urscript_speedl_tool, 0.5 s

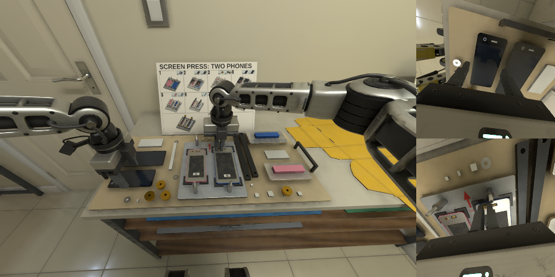R 41 371 369, 0 100 0, 100 0 3, 7. L -243 362 249, 0 100 0, -4 0 100, 69. Base. Camera 1229, 0 66 75, 100 0 0

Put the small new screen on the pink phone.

speedl(in_tool([0.000, 0.000, 0.000, 0.00, 0.00, 0.00]), a=5) # right
rq_move(238) # right
speedl(in_tool([0.000, -0.001, 0.035, 0.00, 0.00, 0.00]), a=5) # left
rq_move(94) # left
set_base([0.000, 0.000, 0.000])
